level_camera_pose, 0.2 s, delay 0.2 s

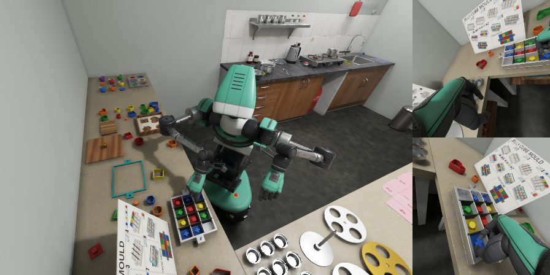R 15 824 527, 1 100 0, -43 0 -90, 5, tips 15 33 124, 16 61 126, 7 45 63, -10 43 56, -22 41 51. L 296 694 464, 0 100 1, 50 -1 87, 17, tips 15 -25 124, 16 -69 125, 6 -43 74, -10 -40 66, -22 -39 59. Base. Camera 854, 4 64 77, 100 -7 0
R504706382501600500457500410005t500500500i500500500m500500500r500500500l500500500 L574673366500600501550499587017t500500500i500500500m500500500r500500500l500500500 B500500500

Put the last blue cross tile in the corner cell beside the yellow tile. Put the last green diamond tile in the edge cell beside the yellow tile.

R504706382501600500457500410010t500496500i499504500 Lm500500499
